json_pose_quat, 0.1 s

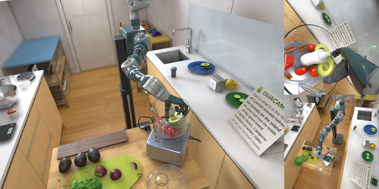R 2 -802 257, 2 -28 -96, 99 10 -1, 85, tips 15 -3 124, 23 96 126, 6 97 125, -10 41 60, -22 41 55. Base. Camera -342 -1436 886, 22 80 -56, 95 -31 -7
{"arm": {"position": [0.002, -0.802, 0.257], "rotation": [0.102, 0.663, 0.735, -0.099], "gripper": 0.085, "thumb": [0.015, -0.003, 0.124], "index": [0.023, 0.096, 0.126], "middle": [0.006, 0.097, 0.125], "ring": [-0.010, 0.041, 0.060], "little": [-0.022, 0.041, 0.055]}, "base": [0.000, 0.000, 0.000]}

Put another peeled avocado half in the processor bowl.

{"arm": {"position": [0.002, -0.801, 0.268], "index": [0.023, 0.097, 0.126], "ring": [-0.009, 0.039, 0.064], "little": [-0.021, 0.039, 0.059]}}
